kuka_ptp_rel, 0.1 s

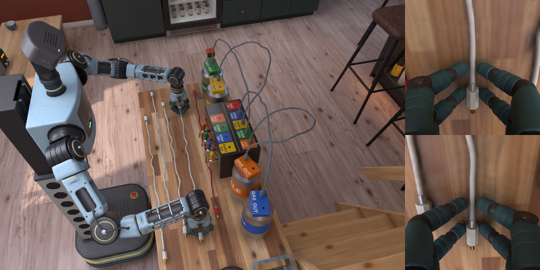R joints 20 51 -16 87 53 -95 11, 463 -424 15, 0 1 -100, 100 -6 0, 10, tips 19 -13 131, 19 13 131, -19 15 131, -19 -16 131. L joints 38 36 -43 89 51 -97 29, 497 235 15, 0 -1 -100, -100 6 0, 10, tips 18 13 131, 19 -13 131, -19 -15 131, -19 16 131. Torso joints 696. Base. Camera 399 -929 1206, 11 63 -77, 98 -21 -3

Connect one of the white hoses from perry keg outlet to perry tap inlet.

R: PTP_REL {A1 -0.05, A2 0.03, A3 0.03, A4 0.07, A5 0.02, A6 0.00, A7 0.03}
R: GRIP(0.0)
R: SET_thumb({thumb_x 0.0, thumb_y 10.6, thumb_z -7.0})
R: SET_index({index_x 0.0, index_y -15.8, index_z -12.0})
R: SET_middle({middle_x 0.0, middle_y -16.0, middle_z -11.9})
R: SET_ring({ring_x 0.0, ring_y 15.9, ring_z -11.8})
L: PTP_REL {A1 -0.03, A2 0.03, A3 0.02, A4 0.07, A5 0.01, A6 0.00, A7 0.02}
L: GRIP(0.0)
L: SET_thumb({thumb_x 0.0, thumb_y -11.9, thumb_z -7.4})
L: SET_index({index_x 0.0, index_y 15.5, index_z -13.3})
L: SET_middle({middle_x 0.0, middle_y 15.1, middle_z -13.2})
L: SET_ring({ring_x 0.0, ring_y -16.0, ring_z -13.2})
